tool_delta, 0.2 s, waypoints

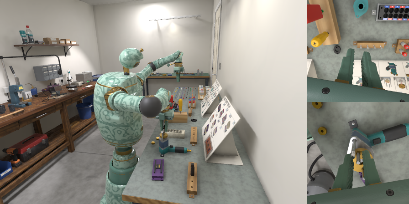R 45 476 984, 0 100 0, 95 0 -32, 17. L 204 287 1538, 0 100 0, 43 0 90, 14. Base. Camera 613, -1 29 96, 100 4 0

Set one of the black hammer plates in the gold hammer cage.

R500500498 B500500500
